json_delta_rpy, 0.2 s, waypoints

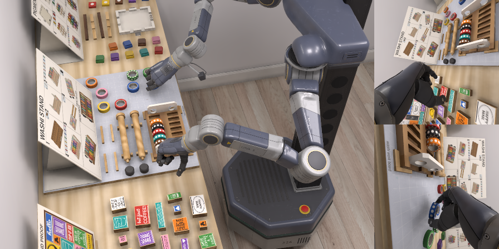R 539 -105 53, 43 -43 -80, 73 68 3, 26, tips 15 17 124, 15 72 125, 7 44 70, -10 40 62, -21 39 56. L 521 369 162, 22 26 -94, -75 66 0, 34, tips 15 -13 124, 15 -80 126, 6 -44 74, -10 -40 66, -21 -39 60. Base. Camera 567 1299 1476, -7 -64 -77, -99 13 -2

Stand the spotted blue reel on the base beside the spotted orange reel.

{"right": {"position": {"x": -3.8, "y": 16.7, "z": 3.1}, "rotation": {"roll": 8.4, "pitch": 7.7, "yaw": -4.0}, "grip": 0.11, "thumb": {"thumb_x": 1.0, "thumb_y": 17.7, "thumb_z": -3.0}, "index": {"index_x": 1.7, "index_y": -15.4, "index_z": -3.6}, "middle": {"middle_x": 0.0, "middle_y": 0.0, "middle_z": -3.0}, "ring": {"ring_x": 0.0, "ring_y": 0.0, "ring_z": -2.7}, "little": {"little_x": 0.4, "little_y": 0.0, "little_z": -1.6}}, "left": {"position": {"x": 0.5, "y": 0.7, "z": -1.0}, "rotation": {"roll": 0.2, "pitch": -0.2, "yaw": 0.0}, "grip": 0.36, "thumb": {"thumb_x": -0.1, "thumb_y": -0.1, "thumb_z": 0.0}, "index": {"index_x": 0.4, "index_y": -0.6, "index_z": 0.0}, "middle": {"middle_x": 0.0, "middle_y": -0.3, "middle_z": -1.1}, "ring": {"ring_x": 0.0, "ring_y": 0.0, "ring_z": -0.8}, "little": {"little_x": 0.2, "little_y": 0.0, "little_z": 0.0}}, "base": {"forward": 0.0, "left": -0.1, "turn_left": 0.0}}
